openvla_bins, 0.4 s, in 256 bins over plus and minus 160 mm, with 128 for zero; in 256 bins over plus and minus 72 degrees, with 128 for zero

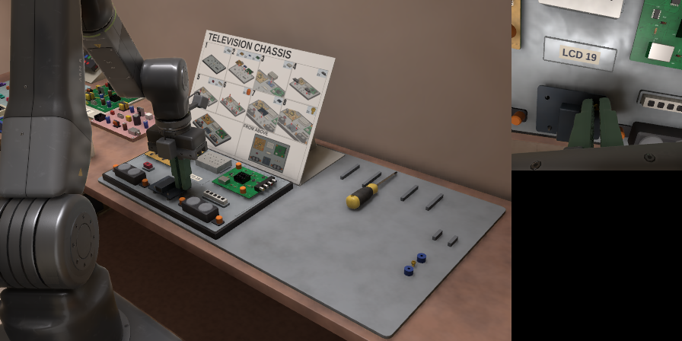R -148 24 1186, 7 86 50, 88 18 -43, 6. Base. Camera 1355, -7 -86 -50

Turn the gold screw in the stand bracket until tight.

128 128 128 134 202 171 0 128 128 128
